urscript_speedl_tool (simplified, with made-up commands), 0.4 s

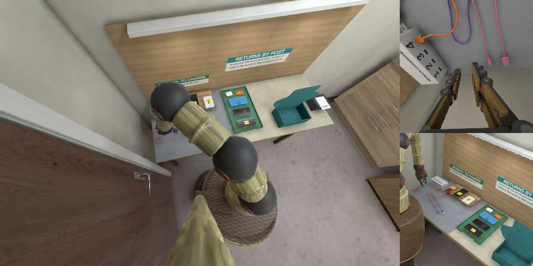R -287 963 404, -36 87 32, -17 28 -94, 23. Base. Camera 1054, 0 93 36, 100 0 0

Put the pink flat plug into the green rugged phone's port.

speedl(in_tool([-0.058, 0.092, 0.040, -0.62, 0.71, -0.41]), a=5)
rq_move(210)
set_base([0.000, 0.000, 0.000])
